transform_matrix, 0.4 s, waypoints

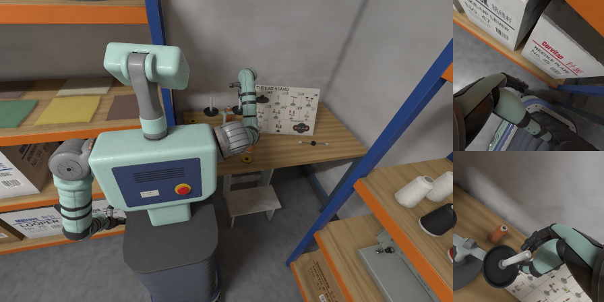R 563 -419 1024, 0 0 -100, 97 -23 0, 19, tips 10 24 104, 20 54 105, 5 56 105. L 195 261 505, 6 -90 -43, -42 -42 81, 81, tips 13 10 103, 18 -89 104, 3 -89 105. Base. Camera -460 -78 1657, 68 -19 -70, -21 -98 6
right matrix: 0.229 0.974 -0.002 0.563 0.974 -0.229 -0.002 -0.419 -0.003 -0.002 -1.000 1.024; gripper: 0.019; thumb: 0.010 0.024 0.104; index: 0.020 0.054 0.105; middle: 0.005 0.056 0.105
left matrix: 0.906 -0.418 0.065 0.195 -0.128 -0.418 -0.900 0.261 0.403 0.807 -0.432 0.505; gripper: 0.081; thumb: 0.013 0.010 0.103; index: 0.018 -0.089 0.104; middle: 0.003 -0.089 0.105
base: 0.000 0.000 0.000

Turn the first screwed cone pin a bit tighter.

right matrix: 0.222 0.975 0.000 0.564 0.975 -0.222 0.006 -0.419 0.005 -0.001 -1.000 1.023; gripper: 0.012; thumb: 0.013 0.028 0.104; index: 0.020 0.052 0.105; middle: 0.005 0.052 0.105
left matrix: 0.905 -0.421 0.067 0.195 -0.127 -0.417 -0.900 0.261 0.407 0.805 -0.431 0.505
base: 0.000 0.000 -0.001
